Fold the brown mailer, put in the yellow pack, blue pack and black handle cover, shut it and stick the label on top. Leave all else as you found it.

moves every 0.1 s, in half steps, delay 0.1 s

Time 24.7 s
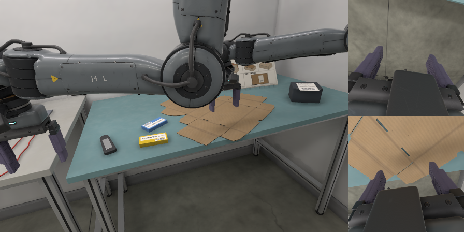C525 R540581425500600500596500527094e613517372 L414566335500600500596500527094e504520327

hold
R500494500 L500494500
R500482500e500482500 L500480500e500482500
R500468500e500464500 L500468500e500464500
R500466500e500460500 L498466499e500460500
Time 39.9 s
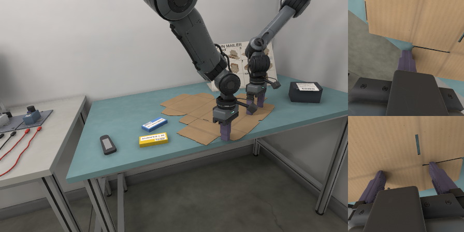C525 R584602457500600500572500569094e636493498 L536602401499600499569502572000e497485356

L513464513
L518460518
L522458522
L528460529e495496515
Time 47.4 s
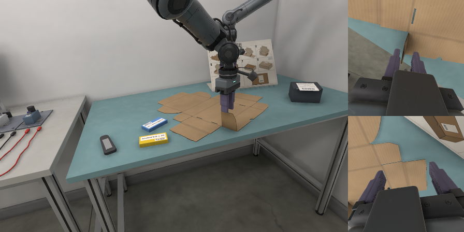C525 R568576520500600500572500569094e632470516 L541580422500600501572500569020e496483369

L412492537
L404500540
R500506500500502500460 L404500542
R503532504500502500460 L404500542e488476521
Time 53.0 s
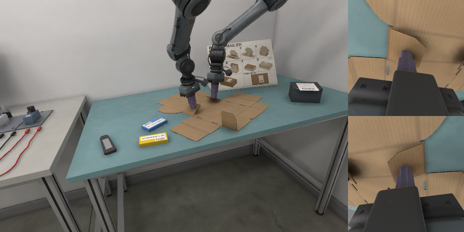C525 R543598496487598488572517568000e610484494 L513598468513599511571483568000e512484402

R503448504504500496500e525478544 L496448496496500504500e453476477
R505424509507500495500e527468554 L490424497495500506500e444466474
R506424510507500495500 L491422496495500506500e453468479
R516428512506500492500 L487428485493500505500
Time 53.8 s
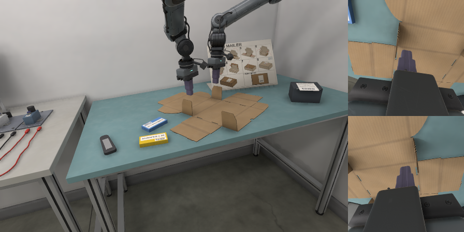C525 R546577500494600495572508568000e617476506 L509577465505600505572493569000e499475396

hold
hold
hold
R540500486503500499500 L524504496499526502540
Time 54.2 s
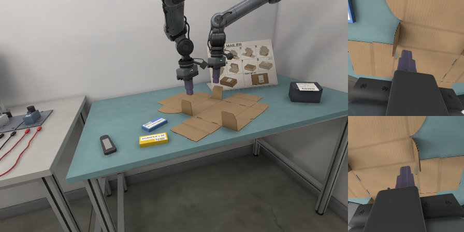C525 R547577500495600495573507568000e617476506 L509577465505600505572493569000e499475396

R580502477504500497500 L549508491498554504540
R602506475502500496500e580504528 L567510491499564502540
R596504474502500496500 L561508490501564503540
R592502472504500497500 L554508491500564504540
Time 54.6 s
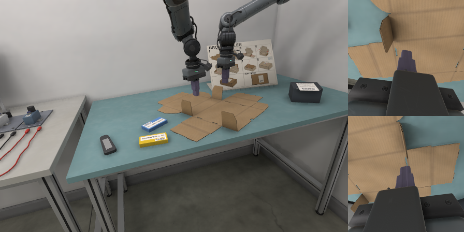C525 R561577496496600497573505568000e629477511 L518579463505600502590495542001e500475398

R595504471504500497500 L559510489498562504540e512494526
R596506474502500496500 L563508491498562504540e514492527
R591508474502500496500 L555508492500562504540e516494526
R586518471 L556508490500564504535
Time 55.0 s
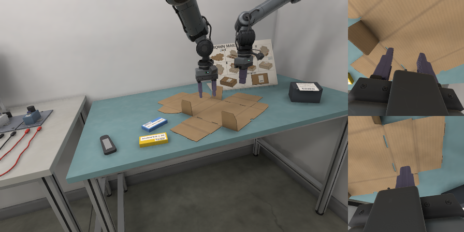C525 R582578490498600499573502568000e646477514 L531581461502600501600498495059e503474403

R585532468501500498500 L555514492499562502500
R580542468 L538542499499554502500
R569552469 L519572507500548500500
R543574481e512520484 L511586510500546500500
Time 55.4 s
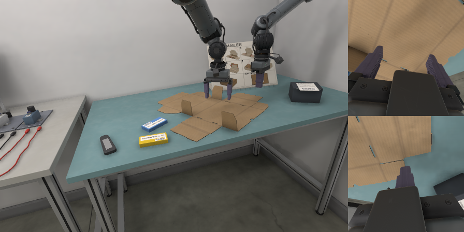C525 R600584483499600500573500569000e660478512 L542586460500600500587500451094e508475408

R512588493 L508582511500542500500
R495566497 L503548508500524500500
R494536495 L500514504502508501500
R491518496
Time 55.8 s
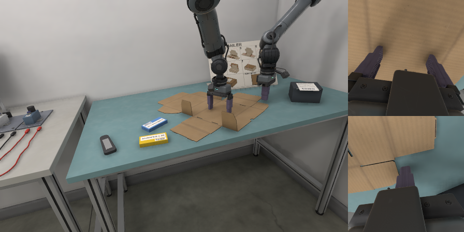C525 R605601481500600500573500569000e659484508 L544602462500600499570499428094e520481414

R492510494 L498500499
R493504492 L501504498
R490502488 L502508496
R491502491 L500508496
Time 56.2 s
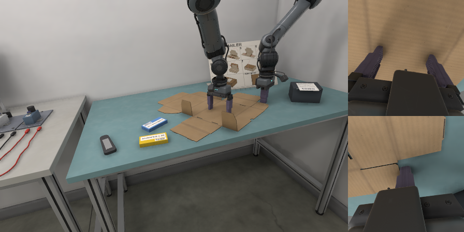C525 R604603480500600500573500569000e658485507 L544602462500600500569500428094e521481413

R495502493 L501512494
R493502492 L502516492
R492500489 L500518491
R490492488 L500520491
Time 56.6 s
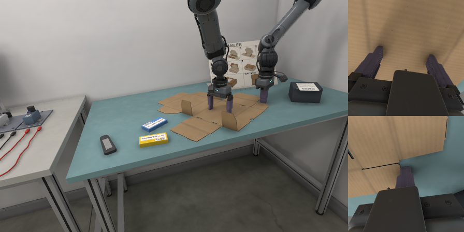C525 R603603479500600501573499569000e657486506 L544602462500600500569500428094e521481413

R490484488
R488472488
R486464484
R481460479
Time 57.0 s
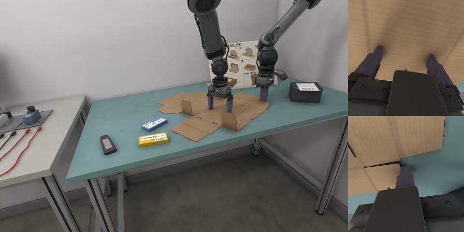C525 R603600479501600501573499569000e657485507 L544602462500600500569500428094e521481413

R477460475e490490511
R470460470496500503500
R462462463
R455468455
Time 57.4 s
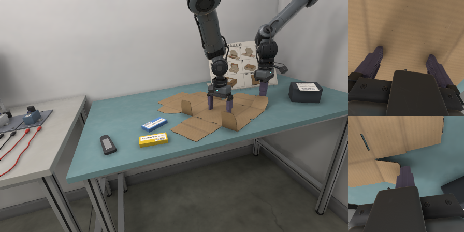C525 R600591476501600501573498569000e656483509 L544602462500600500569500428094e520481413

R449476450
R444492446494500508500
R452500452491500509500
R459514457489500513500
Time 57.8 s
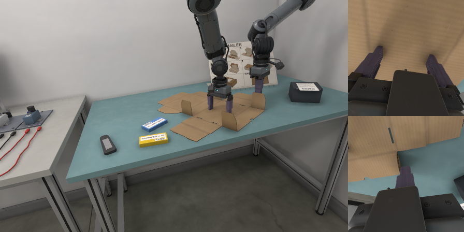C525 R590586467499600499573502569000e649486506 L544602462500600500569500428094e521482413

R461530461488500514500e491512487
R471546468489500513500
R475554474490498511500
R487554482
